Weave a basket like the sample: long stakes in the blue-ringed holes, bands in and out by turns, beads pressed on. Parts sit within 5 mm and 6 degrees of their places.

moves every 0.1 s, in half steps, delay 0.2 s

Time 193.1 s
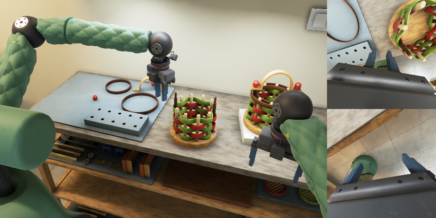C535 R573650388499600499584500446110e585643273 L493645483500600500566500425028e368586506

L478568586502476501500e489542521
L481570578500478500500e493542522
L485564560500482500500
L488552540501488498500
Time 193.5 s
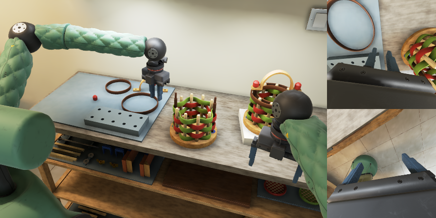C535 R573650388499600499584500446110e585643273 L488658502500600500579500439028e362593510

L494534517503494499500
L496518507
L498506499
hold
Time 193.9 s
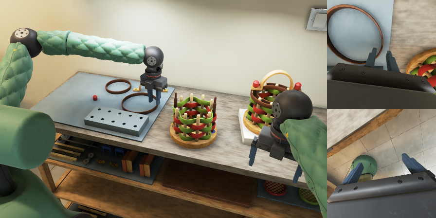C535 R573650388499600499584500446110e585643273 L486670511500600500584500446028e360598513

hold
hold
L498508499
L498520499
L498530499e515516507
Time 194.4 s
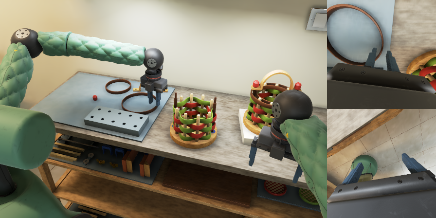C535 R573649388499600499584500446110e585643273 L486671511500600501584501447028e360599513

L497528501e513514506
L497516501e511510505
hold
hold
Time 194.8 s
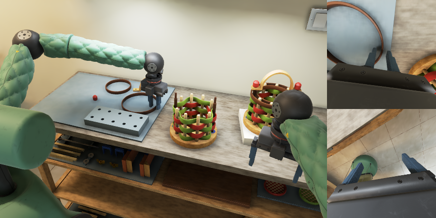C535 R573649388499600499584500446110e585643273 L486676511500600501584501446028e361601514

L497496498498500499472
hold
L498498499500500500500
hold
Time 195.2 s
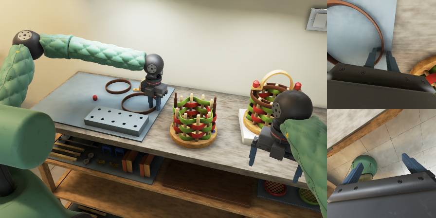C535 R573650388499600499584500446110e585643273 L486677511500600500584500446019e361601514

hold
hold
L497480501
L501460498
L515436488e524478489
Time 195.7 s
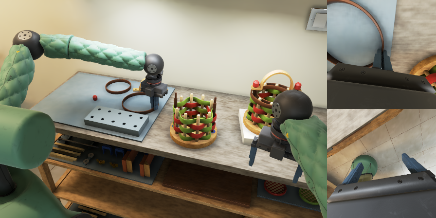C535 R573650388499600499584500446110e585643273 L486677511500600500584501446004e361601514

L531422477e541470484
L549410465e557462478
L558408459e568462475
L561408454e572462473
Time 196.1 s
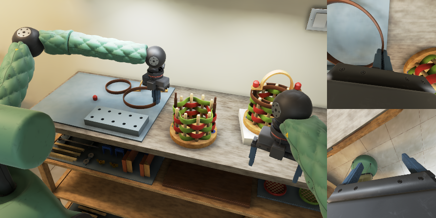C535 R573649388499600499584500446110e585643273 L489666509500600500584500447004e364596512

L559408453e571464472
L559408450e573466468
L557412449e572468466
L558416447e574468462
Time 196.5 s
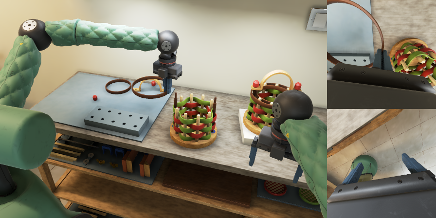C535 R573650388499600499584500446110e585643273 L502648500499600500584501446004e376587506

L559426445e576474463
L567446436e584480462
L575470427e593490463
L579488422e597496460
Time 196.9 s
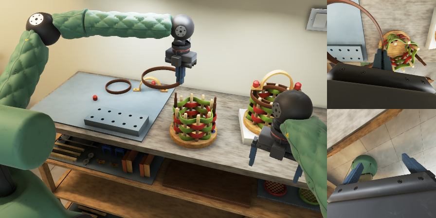C535 R573649388499600499584500446110e585643273 L515631489500600500584500446004e388579498

L579492418e599500457
L578494417e599502454
L569496419e590506456
L553504432e573508464
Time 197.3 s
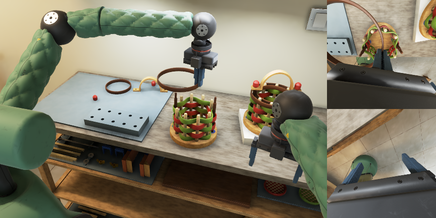C535 R573650388499600499584500446110e585643273 L531628474499600500584501447004e405576490

L532512454
L514514478
L503512492
L496506500
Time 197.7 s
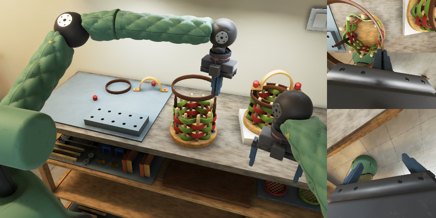C535 R573650388499600499584500446110e585643274 L543629460499600500584501447004e418576482

hold
hold
hold
L497504498
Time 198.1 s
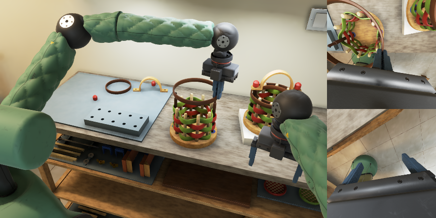C535 R573649388499600499584500446110e585643274 L544631459500600500584500446004e419577483

L495514497
L493524496
L495526497
L497530498e515516503
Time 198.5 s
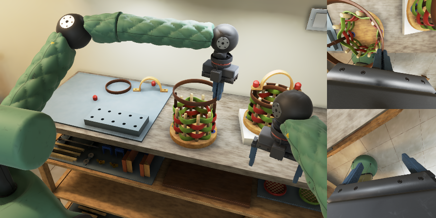C535 R573649388499600499584500446110e585643273 L543632459500600500584500446004e419577483

L497530498
L497530498
L497528501
L497526501
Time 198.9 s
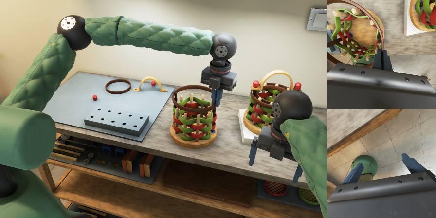C535 R573650388499600499584500446110e585643274 L543639458500600500584500446004e419579484

L497520498
L497508498
hold
hold
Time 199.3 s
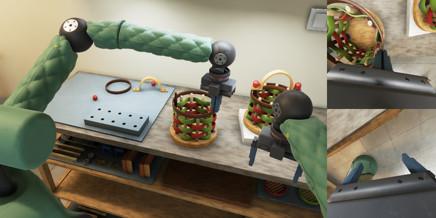C535 R573650388499600499584500446110e585643274 L543645458500600500584500446004e419582486

hold
L497502501
L497508501
L497510501
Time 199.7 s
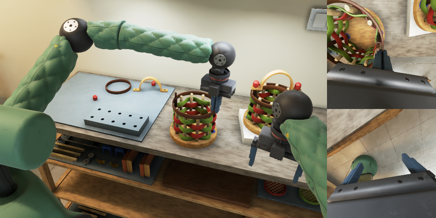C535 R573649388499600499584500446110e585643273 L543645458500600500584500446004e419582486

L497508498500500500514
L497504498
hold
hold
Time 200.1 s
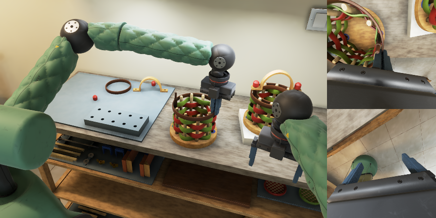C535 R573650388499600499584500446110e585643274 L543648458500600500584500446004e420583487

hold
hold
hold
L497482501e511498490
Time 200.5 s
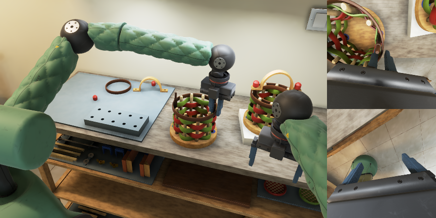C535 R573649388499600499584500446110e585643273 L543648458500600500584500446018e420583487

L496464500
L494442498
L487434499
L467448500e482484498
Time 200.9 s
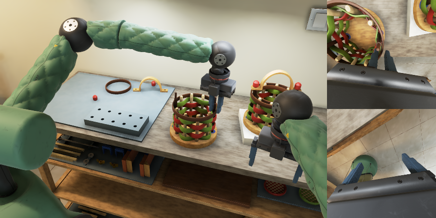C535 R573650388499600499584500446110e585643274 L543644458499600500584501446018e419581486

L444468502500502500510e462486511
L417488506e440492526
L396500509500504500500e421496537
L389506514500504500500e415502540
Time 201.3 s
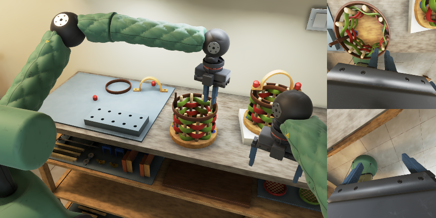C535 R573650388499600499584500446110e585643274 L535635458500600500584500446018e413577486

L387506520500504500500e410504540
L392512528500504500500e412512536
L395516534499504502500e412518536
L398522544499504502500e414526537
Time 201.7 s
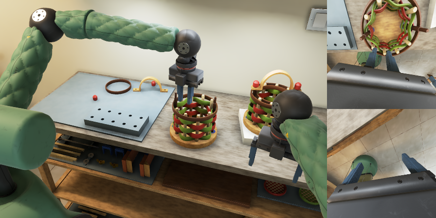C535 R573649388499600499584500446110e585643273 L513637462500600501583500444028e393575494

L403526554e414530537
L411528564500504500500e419534533
L417528573e423538531
L425526580500504500500e428542530
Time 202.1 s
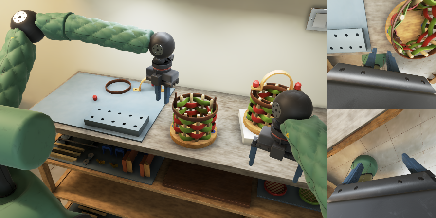C535 R573649388499600499584500446110e585643273 L493642472500600500581500442028e373578501

L431528584499504502500e435542527
L439526587499504502500e444542524
L445526593502504501500e448542521
L448528595e455542518
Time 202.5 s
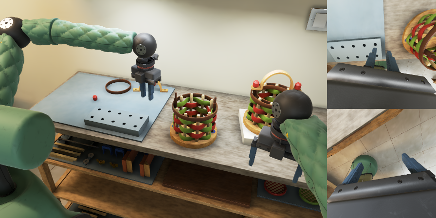C535 R573649388499600499584500446110e585643273 L479648488500600500579500439028e355586506

L450528596500504500500e460542517
L453526598500504500500e463540517
L454526601500504500500e469540515
L456528598e472538513
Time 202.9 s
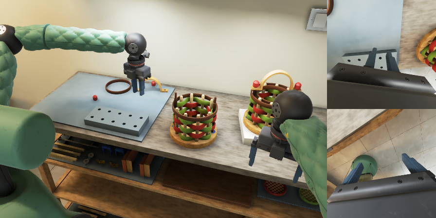C535 R573649388499600499584500446110e585643273 L469654508500600500577500437028e343594510

L458528599502504501500e475538513
L458528599503504499500e481536511
L456526598501504498500e484534511
L453526598500504500500e486532510
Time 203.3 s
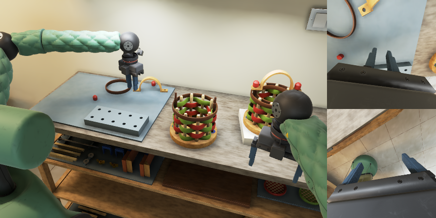C535 R573649388499600499584500446110e585643273 L460660529500600500576500435028e335602512

L457526589e491530511
L468528568502502501500e498528511
L479526544e502522508
L490522520e506516506
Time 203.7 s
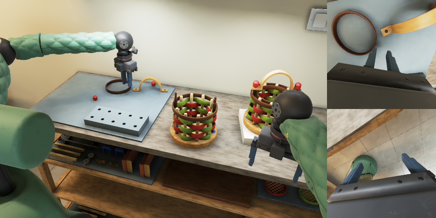C535 R573649388499600499584500446110e585643273 L452666548500600499574500433028e330608514

L494514506e508510505
hold
L498500499
hold
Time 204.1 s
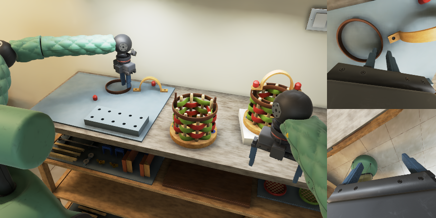C535 R573649388499600499584500446110e585643273 L450671552499600500574501433028e329611515

L498498499
hold
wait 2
L498496499
hold
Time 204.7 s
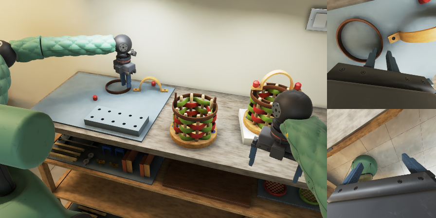C535 R573649388499600499584500446110e585643273 L450671552499600500574501433028e329611515

hold
L498498499
hold
L497504498
L496516500
L496526500
L497530501
L498524499
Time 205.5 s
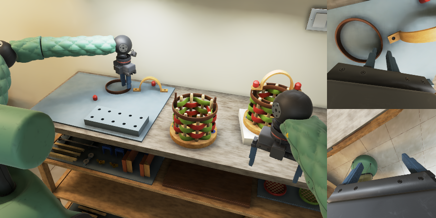C535 R573649388499600499584500446110e585643273 L450672552499600500574501433028e329611515

hold
L497500498
hold
L497498501501500498472
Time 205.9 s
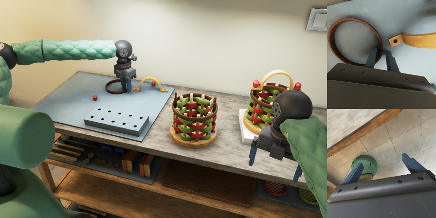C535 R573650388499600499584500446110e585643273 L450677552499600500574501433028e329614516

hold
hold
hold
hold
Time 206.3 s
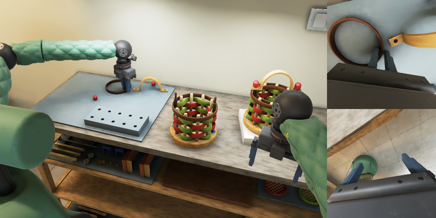C535 R573649388499600499584500446110e585643273 L450677552500600501574500433008e328614516

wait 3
L498482499
L498464496e513486499
L506440483e518474495
L517428466e525470495
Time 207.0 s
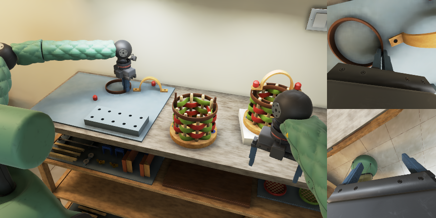C535 R573650388499600499584500446110e585643273 L450677552500600501574500433005e329614515

L533422450500498500500e535464494
L545426438e547462494
L554438430499496502500e555464495
L562448426500496500500e562468497
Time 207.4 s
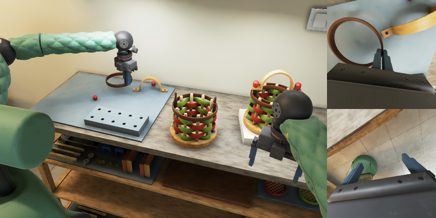C535 R573649388499600499584500446110e585643273 L454663546500600501574500433005e331607514

L570454421498496499500e569466497
L570460424498496499500e573468494
L570462424500496500500e576470492
L572462425500496500500e579472492
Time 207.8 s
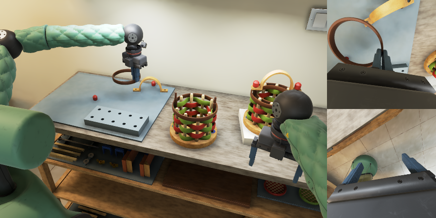C535 R573649388499600499584500446110e585643273 L467652531500600501576501435005e341598512

L574460426500496500500e580472490
L573460428498496499500e582472487
L575460425498496499500e586472482
L574460426501496498500e587474480
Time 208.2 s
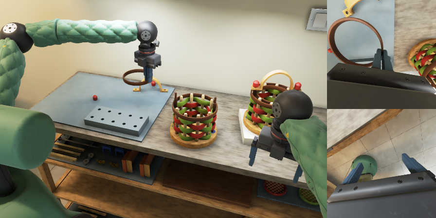C535 R573649388499600499584500446110e585643273 L482645516499600500578501438005e356591509

L574462429501496498500e588476478
L574462429500496500500e590476475
L575462427500496500500e592478471
L577464426500496500500e593480467
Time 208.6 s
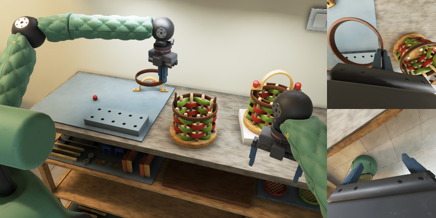C535 R573649388499600499584500446110e585643273 L498637501500600500580501440005e371584505

L578470424501496498500e595482464
L578476424501494498500e595488464
L579482422e596492462
L578488424498496499500e595496459
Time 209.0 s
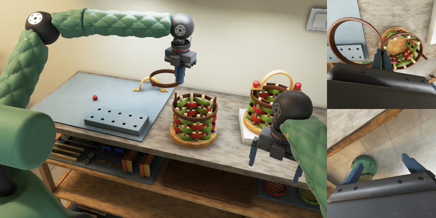C535 R573650388499600499584500446110e585643273 L514631486499600500582501442005e388579498

L575490425498496499500e595498456
L571490427500496500500e590500456
L554498442501496498500e574506467
L533508464e550512482
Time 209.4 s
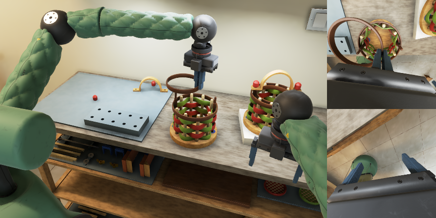C535 R573650388499600499584500446110e585643273 L531628470499600500584501445005e405576489

L511514486e530516493
L500512496e520514499
hold
hold
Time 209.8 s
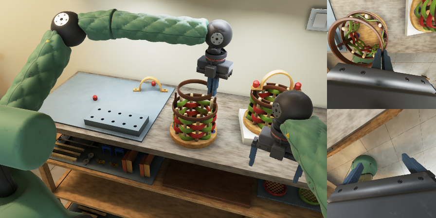C535 R573650388499600499584500446110e585643274 L539630462500600501585500447005e414576484

hold
hold
L497498501
hold
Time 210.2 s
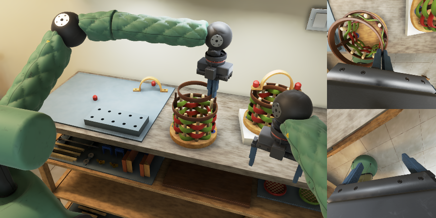C535 R573649388499600499584500446110e585643273 L540631461500600500585500447005e414576485

L497498501
L496498502
hold
hold
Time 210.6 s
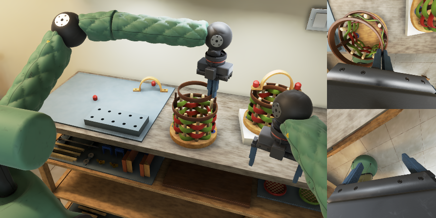C535 R573649388499600499584500446110e585643274 L540631462500600500585500447005e414576485

hold
L497504498
L498512496
L498522499
L498526499
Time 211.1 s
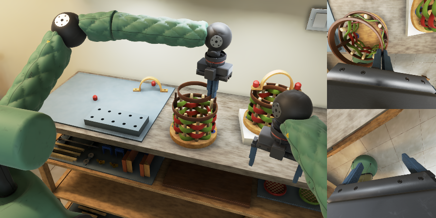C535 R573649388499600499584500446110e585643274 L539632462500600500585500447005e414577485

L497530501
L497530498e517516504
L497528498e517516504
L497528498e517518504
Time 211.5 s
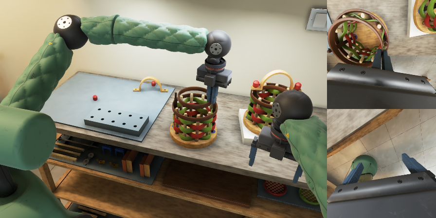C535 R573650388499600499584500446110e585643274 L540638462500600500585500447005e415579487

L497526501e517520506
L497518501e517518504
L496506500e516514501
L497500498e514512500
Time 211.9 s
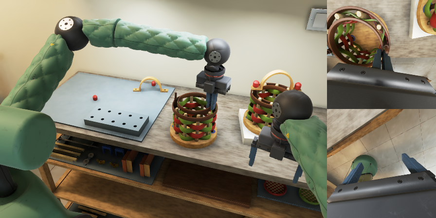C535 R573649388499600499584500446110e585643274 L540644462500600500585500447005e415581488

Le516508498
hold
L497498501
hold
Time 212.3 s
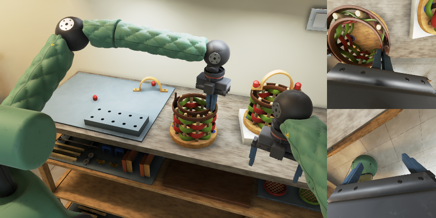C535 R573649388499600499584500446110e585643274 L540645462500600500585500447005e415581488

L496500500
L497504498
L498508499
L497508501
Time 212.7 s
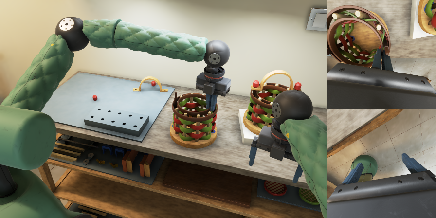C535 R573650388499600499584500446110e585643274 L539646462500600500585500447005e415581488

L497506501500500500510
L496502500500500500507
hold
hold
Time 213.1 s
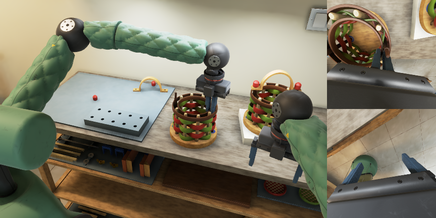C535 R573650388499600499584500446110e585643274 L540648462500600500585500447015e416582489

L498496499
hold
hold
hold
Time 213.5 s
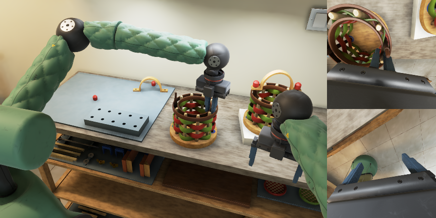C535 R573649388499600499584500446110e585643273 L540648462500600500585500447012e416582489

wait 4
L498496499
hold
L497496498
hold
hold
L498482499
L497464501
L490448501500502500500e504488491
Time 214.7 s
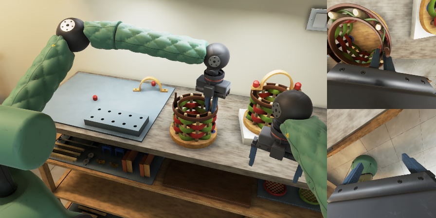C535 R573649388499600499584500446110e585643274 L540648461500600500585500447012e416582489

L480446501500506500500e494486494
L461458513500512500500e476494508
L442478531500518500534e459508526
L431494555500524500500e445520541
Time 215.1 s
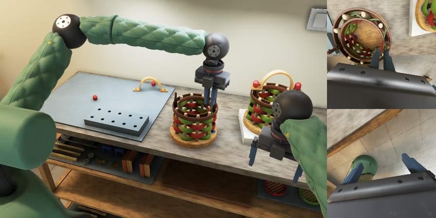C535 R573649388499600499584500446110e585643273 L537638462500600500583500444012e414579487

L426500574500528500500e438528548
L429504585500530500500e440536549
L434506591500530500500e445538545
L439506594500532500500e450538541
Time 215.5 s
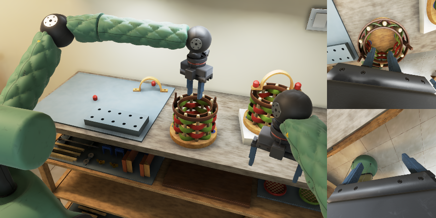C535 R573649388499600499584500446110e585643274 L524637474500600501572500431045e400580495

L443506596500532500500e452538538
L445508593500530500500e458540535
L444512597500530500500e461542532
L447516597500530500500e462542530
